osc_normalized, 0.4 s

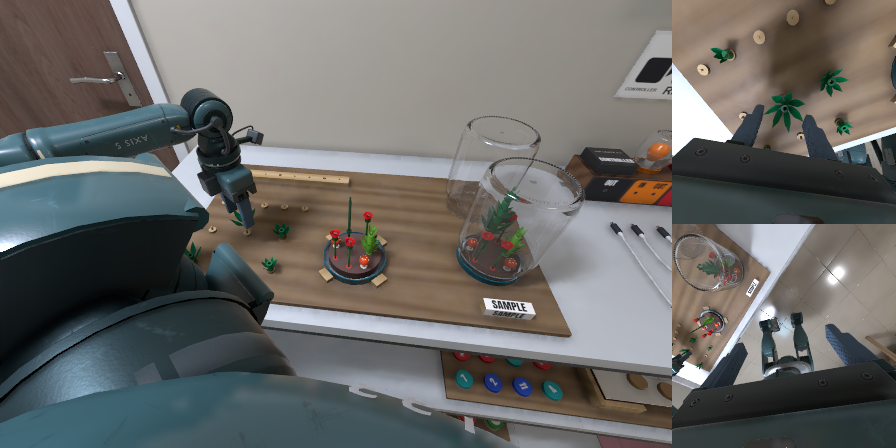R 408 -85 1274, 0 0 -100, 0 -100 0, 110. L 243 514 899, 1 0 -100, 3 -100 0, 55. Base. Head 47 44. Camera 85 60 1296, 49 52 -70, 73 -69 0

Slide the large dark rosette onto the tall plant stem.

[0.000, 0.000, 0.000, 0.000, 0.000, 0.000, -1.00, 0.164, -0.310, 0.312, 0.009, 0.008, -0.057, 0.01, 0.000, 0.000, 0.000, 0.000, 0.000]
